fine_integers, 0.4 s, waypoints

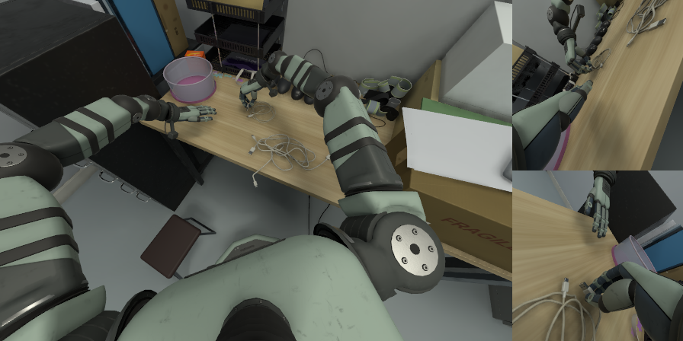R 679 -185 782, 2 6 -100, 45 89 6, 3, tips 13 32 104, 17 48 105, 3 47 105, -11 42 102. L 632 33 774, 9 -10 -99, -41 90 -13, 25, tips 46 -87 62, 23 -120 81, 3 -129 86, -15 -121 82. Camera 117 -22 1283, 45 -16 -88, -33 -94 0
67936,-18484,78179,7242,30504,919,315,1294,3198,10423,1722,4813,10539,299,4734,10532,-1085,4215,10175,63188,3330,77414,-6552,29987,-1790,2494,4621,-8697,6240,2274,-12020,8104,340,-12883,8577,-1461,-12138,8216

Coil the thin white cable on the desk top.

64708,-20672,78544,3938,31175,928,0,1372,4158,10098,1682,4159,10336,397,4312,10361,-1084,4026,10175,63218,3336,77395,-6555,29990,-1778,2495,4605,-8708,6251,2280,-12012,8113,347,-12907,8548,-1436,-12168,8217
